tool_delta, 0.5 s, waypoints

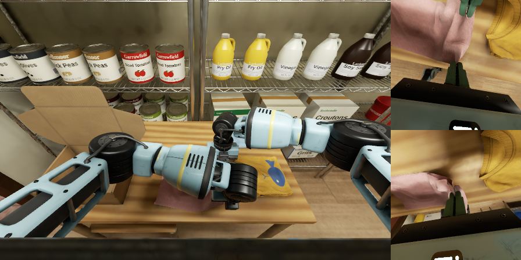R 97 536 325, -1 98 -22, 100 1 0, 2. L 100 538 213, -4 98 21, 100 4 -1, 4. Base. Head 0 44. Camera 1439, 0 69 72, 100 0 0

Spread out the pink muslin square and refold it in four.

R487483449499499500498 L511478450501500500496 B500500500 E500500
